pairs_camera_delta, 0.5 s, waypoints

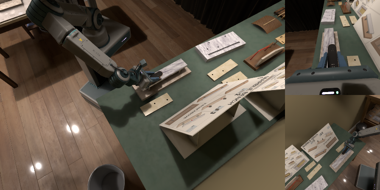R 60 -95 829, 70 -11 71, 54 73 -42, 31. Base. Camera 789, -3 -49 -87

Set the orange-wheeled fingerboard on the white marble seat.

position x=-19 y=+2 z=+17 rotation rx=-0.1 ry=+0.1 rz=+0.1 grip=-10 | base forward=+0 left=+0 turn_left=+0.0
